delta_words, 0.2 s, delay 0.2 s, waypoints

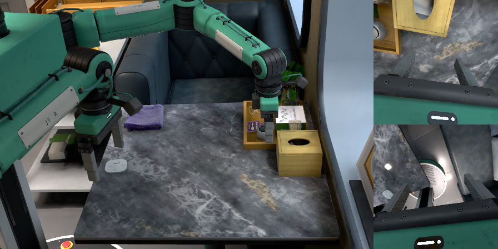R -214 592 838, 0 100 0, -31 0 -95, 110. L 173 779 1189, 1 100 0, -10 0 -100, 79. Camera 1683, -4 53 85, 100 8 0

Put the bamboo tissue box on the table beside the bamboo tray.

R near 1 tipaway 0 L left 75 up 20 away 5 tipaway 0 open 31
